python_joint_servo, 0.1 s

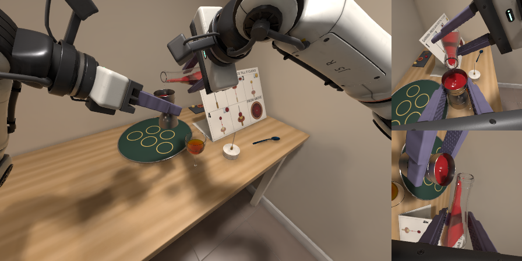R joints 100 21 -65 107 -122 84 -36, 541 37 314, 76 38 -52, 44 28 85, 48. L joints 74 41 -32 130 -106 91 36, 455 85 269, 62 -53 -58, -65 -76 1, 44. Torso joints 234. Base. Head 3 36. Camera 157 4 418, 80 4 -59, 4 -100 0
right.servo_j([1.753, 0.362, -1.127, 1.875, -2.132, 1.470, -0.625])
right.gripper.move(0.048)
left.servo_j([1.290, 0.717, -0.563, 2.273, -1.845, 1.593, 0.621])
left.gripper.move(0.044)
torso.move(0.234)
base.move(0.000, 0.000, 0.000)
head.move(0.045, 0.637)

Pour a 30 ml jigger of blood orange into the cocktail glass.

right.servo_j([1.716, 0.375, -1.091, 1.861, -2.081, 1.449, -0.595])
right.gripper.move(0.038)
left.servo_j([1.290, 0.717, -0.563, 2.274, -1.844, 1.593, 0.622])
left.gripper.move(0.034)
